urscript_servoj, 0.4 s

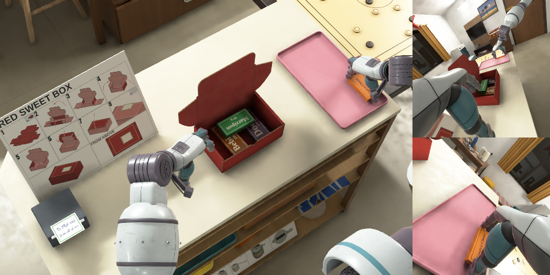R joints 86 75 -89 117 33 -55 59, 635 -408 30, 1 -18 -98, 100 2 1, 97, tips 21 -2 155, 29 116 157, 6 116 155. L joints 49 59 -21 115 93 -68 -28, 610 257 192, 2 -19 -98, -46 87 -18, 111, tips 21 6 153, 30 -123 154, 5 -127 154. Torso joints 487. Base. Camera -32 662 1627, 42 -29 -86, -55 -84 1
servoj([1.4923, 1.3024, -1.5520, 2.0430, 0.5678, -0.9683, 1.0299]) # right
rq_move(46) # right
set_thumb([0.021, -0.002, 0.155]) # right
set_index([0.029, 0.116, 0.157]) # right
set_middle([0.006, 0.116, 0.155]) # right
servoj([0.8480, 1.0328, -0.3642, 2.0013, 1.6310, -1.1946, -0.4867]) # left
rq_move(17) # left
set_thumb([0.021, 0.006, 0.153]) # left
set_index([0.030, -0.123, 0.154]) # left
set_middle([0.005, -0.127, 0.154]) # left
set_torso([0.487])
set_base([0.000, 0.000, 0.0000])

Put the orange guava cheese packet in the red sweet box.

servoj([1.5515, 1.3158, -1.4909, 2.1177, 0.6690, -1.0630, 0.9650]) # right
rq_move(78) # right
set_thumb([0.023, 0.016, 0.156]) # right
set_index([0.029, 0.110, 0.157]) # right
set_middle([0.006, 0.115, 0.155]) # right
servoj([1.0070, 0.9168, -0.4362, 1.8835, 1.6914, -1.3498, -0.7370]) # left
rq_move(88) # left
set_thumb([0.022, -0.012, 0.153]) # left
set_index([0.030, -0.106, 0.154]) # left
set_middle([0.005, -0.110, 0.154]) # left
set_base([0.000, 0.000, 0.0003])
